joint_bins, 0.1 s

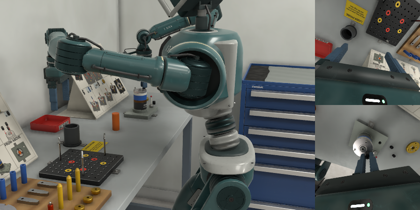R joints 31 118 -45 122 -75 68 -15, 273 -471 134, 0 0 -100, 46 -89 0, 12. L joints 102 15 -94 82 -79 91 -113, 483 21 187, 0 0 -100, 0 100 0, 110. Torso joints 402. Base. Camera 28 1324 570, 10 -95 -28, -99 -10 1

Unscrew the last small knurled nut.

131 127 126 128 127 130 89 0 128 128 128 128 128 128 128 255 128 128 128 128
